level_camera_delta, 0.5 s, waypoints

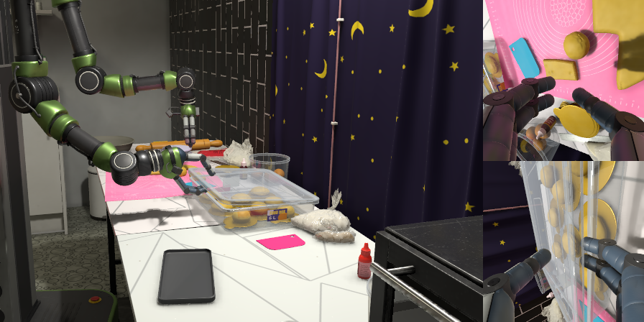R -96 379 1406, 81 50 30, -46 87 -18, 33, tips 0 -23 146, 12 28 146, -12 27 147. L -186 358 1865, 10 88 -46, -7 47 88, 20, tips 0 19 145, 12 -18 146, -12 -18 146. Base. Camera 1232, 0 22 97, 100 -1 0

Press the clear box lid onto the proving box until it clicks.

R494502498498500508498t500501500i500495500m500500500 L500500500500500500501t500500500i500500500m500500500 B500500500
